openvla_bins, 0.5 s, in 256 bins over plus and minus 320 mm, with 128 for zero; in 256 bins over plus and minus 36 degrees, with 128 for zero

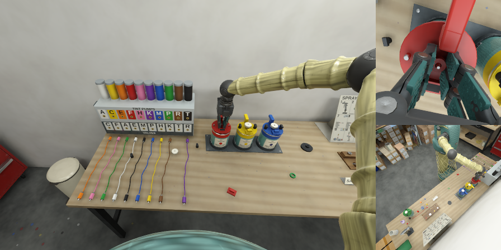R 197 -7 953, 0 73 68, 100 4 -4, 17. Base. Camera 817, 0 -73 -68

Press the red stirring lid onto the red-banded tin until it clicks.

128 132 132 128 128 128 0 128 128 128
